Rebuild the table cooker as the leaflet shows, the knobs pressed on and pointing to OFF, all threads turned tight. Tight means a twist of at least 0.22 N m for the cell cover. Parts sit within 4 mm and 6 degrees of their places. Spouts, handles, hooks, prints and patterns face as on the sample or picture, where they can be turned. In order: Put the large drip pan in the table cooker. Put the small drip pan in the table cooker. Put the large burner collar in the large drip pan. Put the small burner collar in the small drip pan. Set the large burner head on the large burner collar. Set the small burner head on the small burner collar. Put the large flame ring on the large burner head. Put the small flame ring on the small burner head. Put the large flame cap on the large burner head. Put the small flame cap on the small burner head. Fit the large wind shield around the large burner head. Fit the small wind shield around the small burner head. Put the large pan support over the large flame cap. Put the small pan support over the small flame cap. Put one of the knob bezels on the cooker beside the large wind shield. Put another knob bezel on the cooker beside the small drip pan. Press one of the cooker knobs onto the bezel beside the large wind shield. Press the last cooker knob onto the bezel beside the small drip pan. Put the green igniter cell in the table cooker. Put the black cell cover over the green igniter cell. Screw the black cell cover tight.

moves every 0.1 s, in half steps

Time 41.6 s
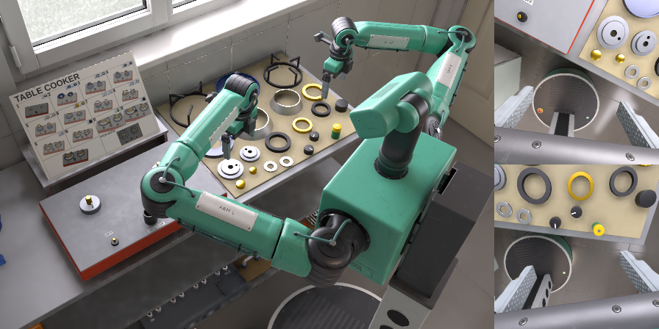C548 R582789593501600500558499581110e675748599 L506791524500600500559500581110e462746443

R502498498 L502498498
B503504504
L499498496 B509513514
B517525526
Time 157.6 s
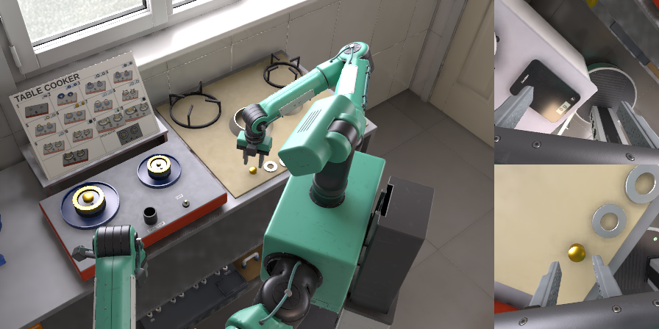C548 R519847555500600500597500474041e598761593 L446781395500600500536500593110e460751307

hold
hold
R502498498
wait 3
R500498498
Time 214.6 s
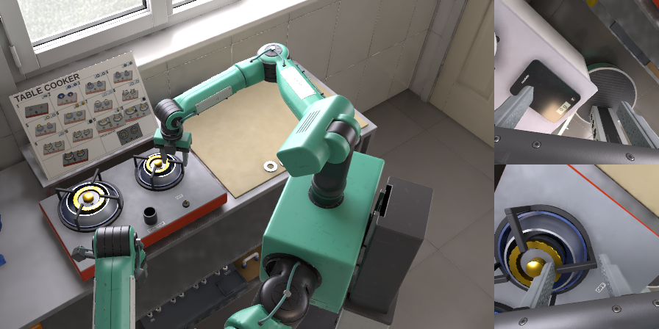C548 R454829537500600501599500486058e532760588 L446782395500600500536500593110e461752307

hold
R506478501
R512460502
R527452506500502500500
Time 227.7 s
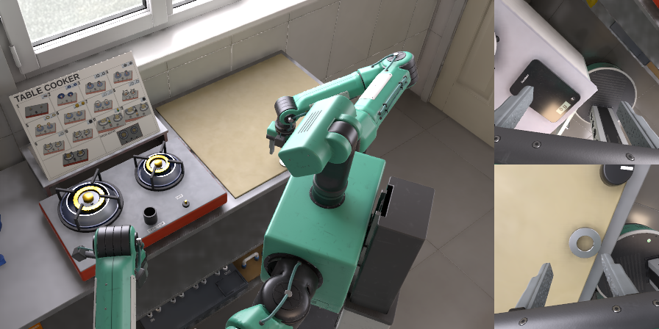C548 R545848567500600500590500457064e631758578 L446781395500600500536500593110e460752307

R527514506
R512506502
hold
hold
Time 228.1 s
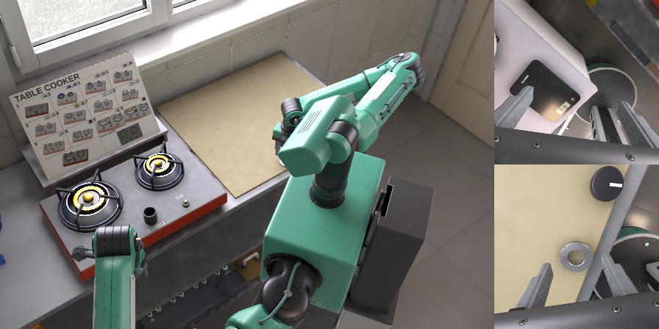C548 R549850568501600500590500457064e634757576 L446782395501600500536500593110e460752307

hold
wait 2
R497500496
hold
hold
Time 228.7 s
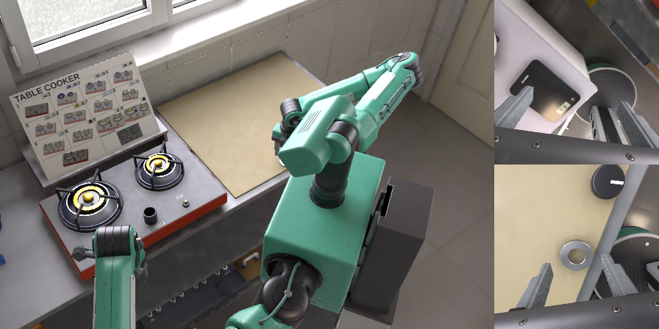C548 R548850567501600500590500457064e633757577 L446782395501600500536500593110e460752307

hold
R502510500
R504522499
R502524500
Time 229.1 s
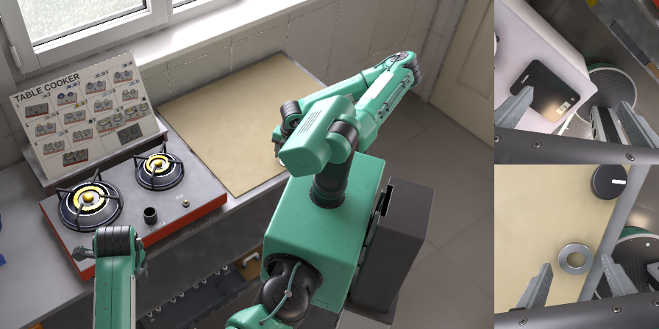C548 R549853567501600500590499457064e632757577 L446782395500600500536500593110e460752307

R500520500
R502516500
R502510500
hold
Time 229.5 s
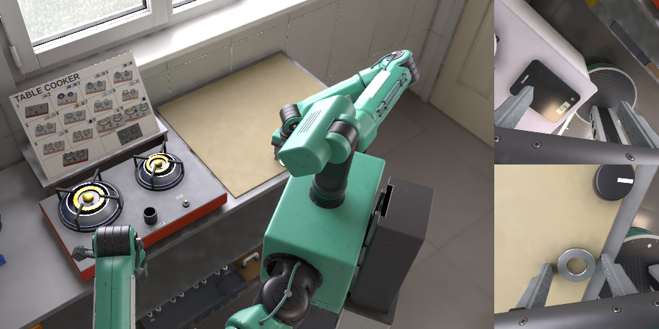C548 R548857568501600500590500457064e630757579 L446782395500600500536500593110e460752307

R502500498
R502498498500500500460
R502498498500500500460
R500498500500500500460
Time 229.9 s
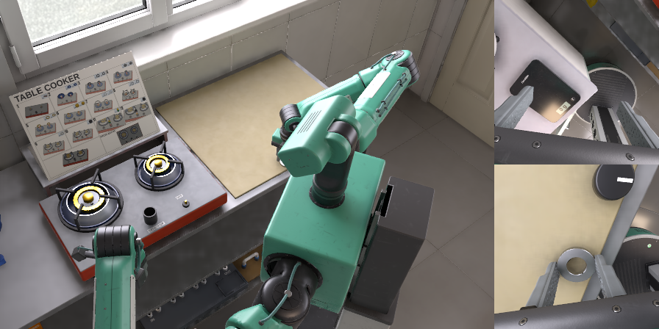C548 R549857567501600500590499457047e630757579 L446782395500600500536500593110e460752307

R502498500500500500490
R502498498500500502490
R502500498500500502490
hold
hold
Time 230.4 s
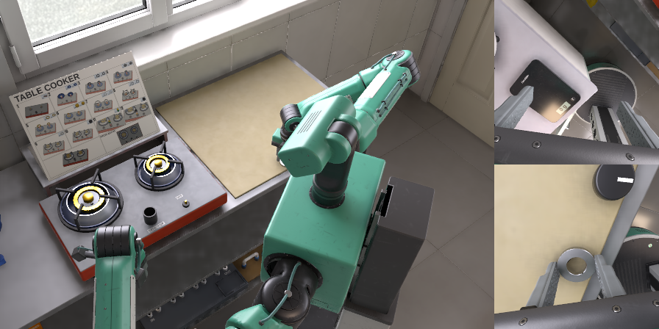C548 R549857567500600500590500457047e630757579 L446782395500600500536500593110e460752307

hold
hold
R496484499e504506497
R487466496e506506497
R470454490e491506507
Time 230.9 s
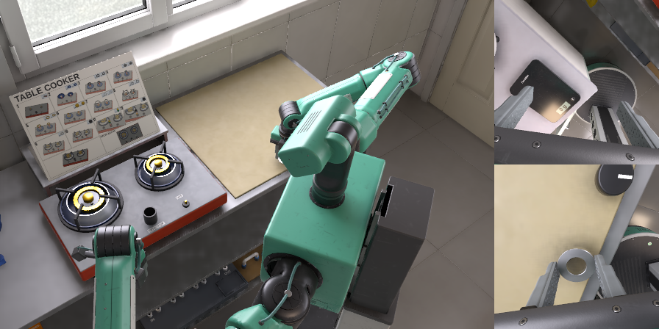C548 R546852567500600500590500457047e631758578 L446781395500600500536500593110e460752307

R453454483e465512521
R431460472
R419468459
R416472448
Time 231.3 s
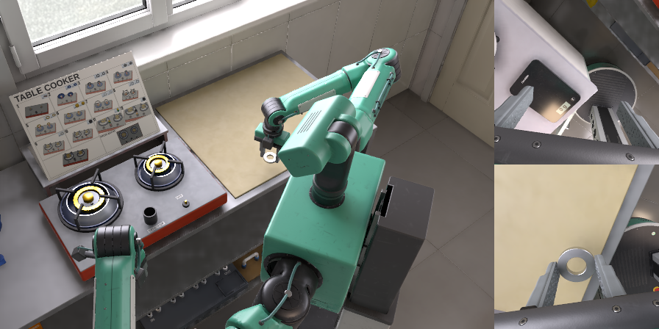C548 R533845561500600500590500457047e618760586 L446782395500600500536500593110e460752307

R419474441
R424474436
R428474436
R428474436
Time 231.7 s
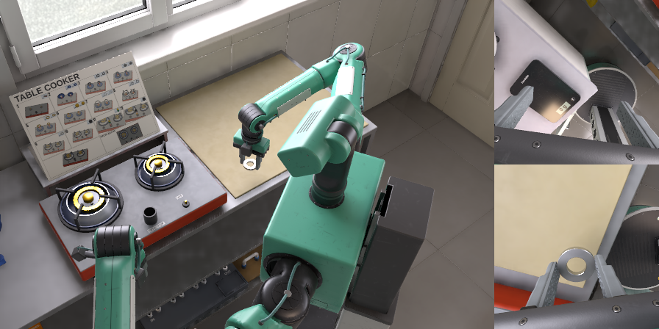C548 R513839546500600500590500457047e594763594 L446782395500600500536500593110e460752307

R426474434500500500500e371496517
R424476434
R424478434
R426480434
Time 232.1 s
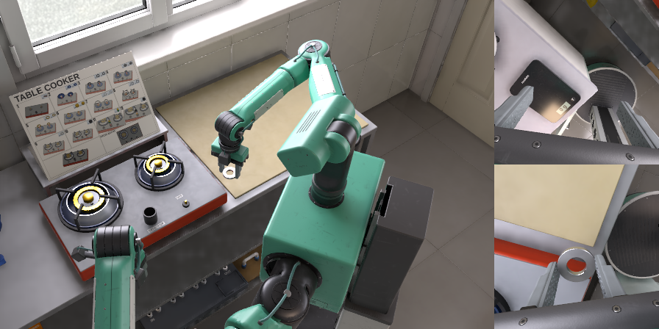C548 R496834531500600500590500457047e566762596 L445782395501600500536500593110e460752307

R424480436
R422482436e381492473
R422484438
R420486439
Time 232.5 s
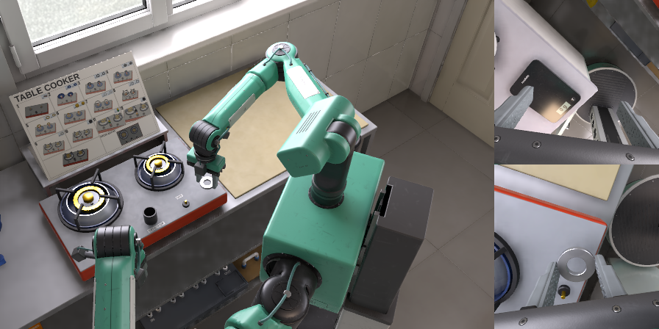C548 R481831518500600500590499457047e539761590 L446782395500600500536500593110e460752307

R423494442
R436508451
R452518460500500502500
R470522476
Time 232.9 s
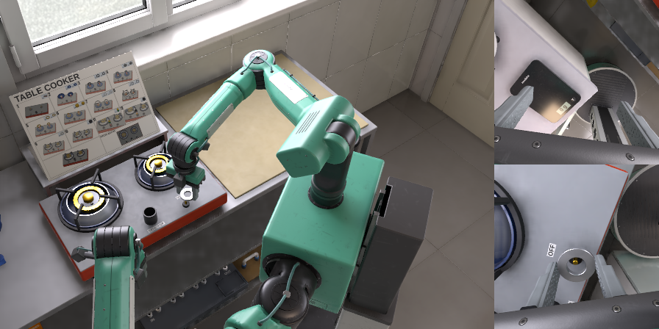C548 R465833506500600500590500457047e522763582 L445782395501600500536500593110e460752307

R486518488
R495508497
hold
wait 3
R504498501
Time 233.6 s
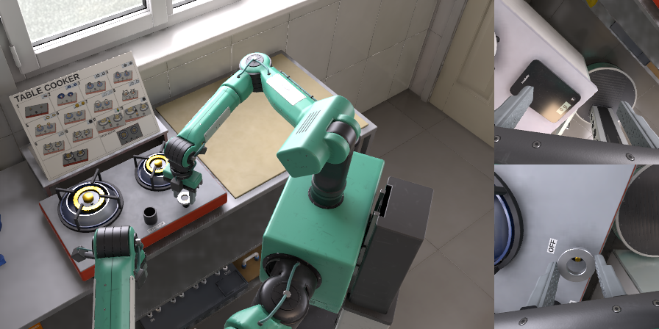C548 R464835505500600500590500457047e519764580 L445782395501600500536500593110e460752307

hold
hold
hold
R504504499
R504510499
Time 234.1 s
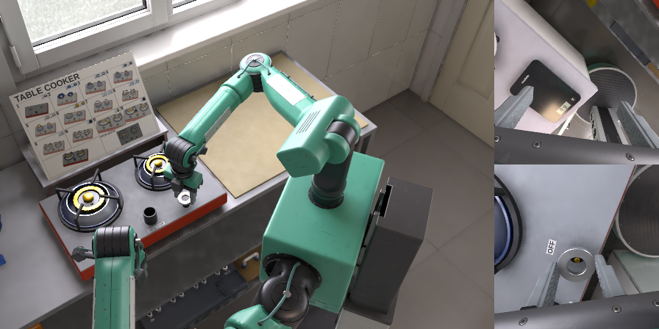C548 R464836505500600500590500457047e519765580 L445782395501600500536500593110e460752307

R504522499
R502530500
R502528500e495508497
R502520502500500500513
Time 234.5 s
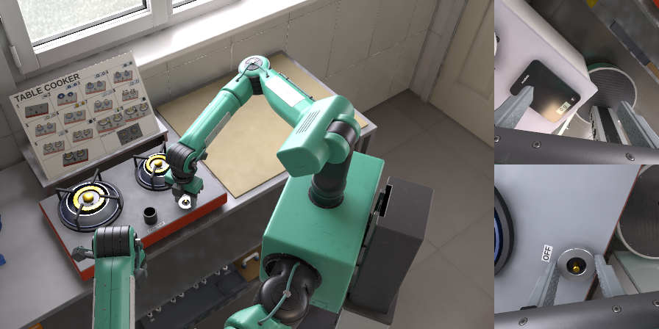C548 R464842505500600500590500457047e519767580 L445782395501600500536500593110e460752307

R502510502
hold
R502498500
hold
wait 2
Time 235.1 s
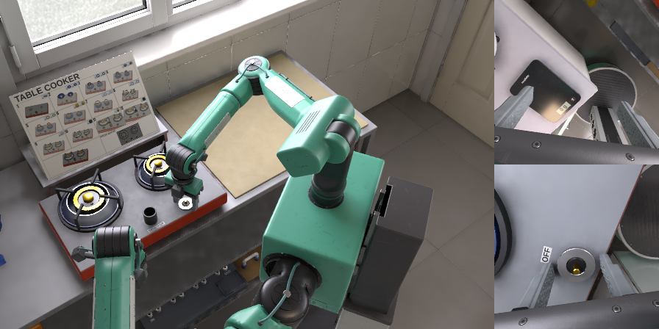C548 R464843505500600500590500457060e519767580 L445782395501600500536500593110e461752307

R502480502
R507460505
R516448510500502500500
R527446518500506500500
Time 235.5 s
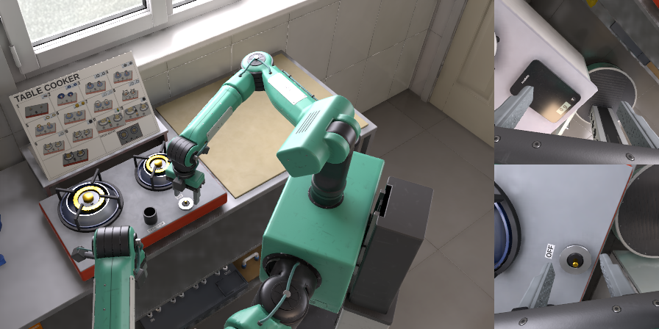C548 R466834507500600500590500456060e521764581 L445782395501600500536500593110e460752307

R548460536500512500500
R568480553500518500491
R580496561500520500500
R584504565500522500500
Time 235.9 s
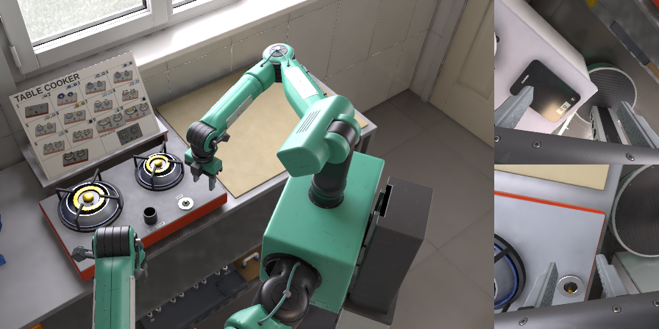C548 R481831519499600500583500444051e537762590 L446782395501600500536500593110e461752307

R586510566500524500500e614496536
R584512567500524498500
R584512567500524498500
R584512567500524500500
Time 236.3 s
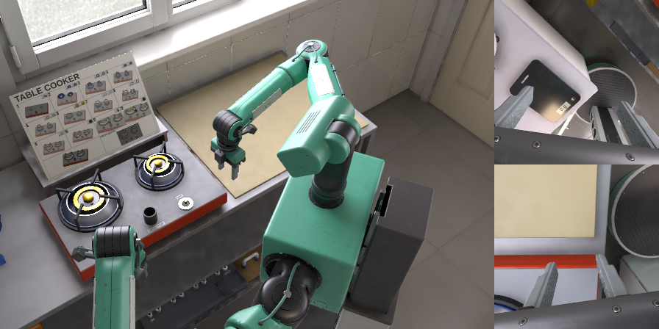C548 R499833534500600500571500430051e564762596 L446782395501600500536500593110e460752307

R582514567500524500500
R583514569500524500500
R583512569500524498500
R580512567500522498500
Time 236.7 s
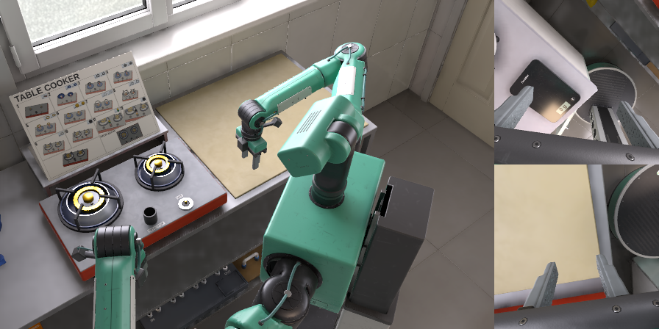C548 R517836549500600499557499418051e594762594 L446781395501600500536500593110e460752307

R580512565502522500500
R584512563502524500500
R589512558500524500500e616490449
R591512554500524500500e609492442
